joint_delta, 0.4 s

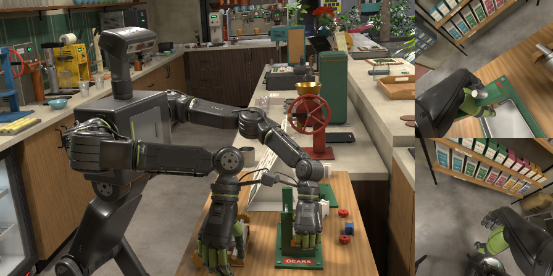R joints 107 44 -114 80 -97 91 -49, 562 -350 218, 12 24 -96, -8 -97 -25, 44, tips 15 17 124, 21 76 126, 4 76 125, -12 77 122, -27 78 109. L joints 82 9 -108 44 120 -55 -44, 582 35 59, -16 17 -97, -31 93 21, 25, tips 14 -5 126, 20 -44 120, 4 -45 118, -12 -48 115, -24 -52 105. Torso joints 454. Base. Camera 964 -1132 767, -47 83 -28, 88 48 -7

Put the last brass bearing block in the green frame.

R500501500500500500500499t500500499i500500500m500500500r500500500l500500500 L543522513548491473538479t502478500i501501499m500496504r500496506l496498504 B500500500
